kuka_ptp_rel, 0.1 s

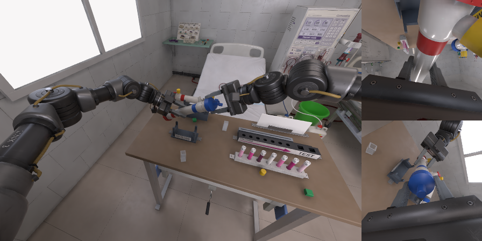R joints 105 36 -102 104 -29 4 -159, 612 -49 255, 35 74 -58, 40 44 80, 55. L joints 86 28 -95 68 -30 43 39, 664 61 164, 1 -90 -44, 93 -16 34, 37. Torso joints 755. Base. Camera 134 11 578, 74 10 -66, 13 -99 0

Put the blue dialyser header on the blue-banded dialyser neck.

R: PTP_REL {A1 -0.35, A2 -0.55, A3 -0.15, A4 -0.61, A5 0.35, A6 0.03, A7 -1.09}
R: GRIP(49.3)
L: PTP_REL {A1 -0.01, A2 -0.05, A3 -0.03, A4 -0.12, A5 0.00, A6 0.07, A7 -0.02}
L: GRIP(0.7)
